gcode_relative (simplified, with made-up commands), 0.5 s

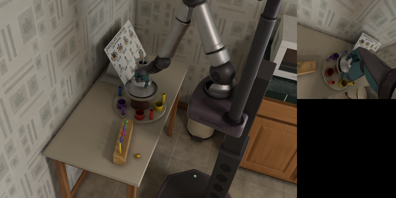R 465 -18 291, 1 0 -100, 95 -30 1, 27, tips 15 17 124, 15 76 125, 7 43 74, -10 40 66, -21 39 60. Base. Camera -117 1192 1398, 30 -68 -67, -89 -46 7

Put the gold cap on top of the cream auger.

G91 G1 X-39.5 Y79.5 Z-78.9 A0.2 B0.3 C-4.4 S27.1
